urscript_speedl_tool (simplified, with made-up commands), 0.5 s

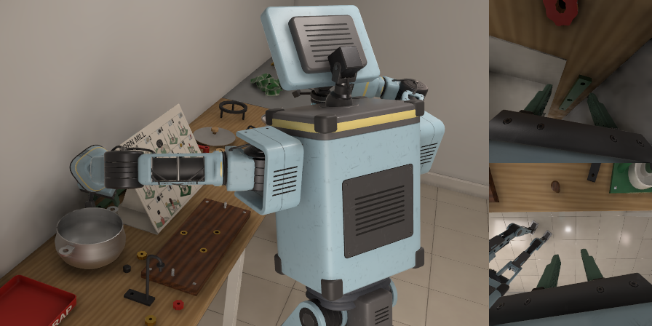R 329 788 1762, 0 100 0, 13 0 99, 39. L -356 980 1507, 10 84 53, -97 -3 24, 68. Base. Camera 1020, 5 47 88, 99 -10 0

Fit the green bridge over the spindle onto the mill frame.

right: speedl(in_tool([0.000, 0.000, 0.000, 0.00, 0.00, 0.00]), a=5)
right: rq_move(164)
left: speedl(in_tool([0.000, 0.003, 0.024, 0.00, 0.00, 0.00]), a=5)
left: rq_move(98)
set_base([0.000, 0.000, 0.000])
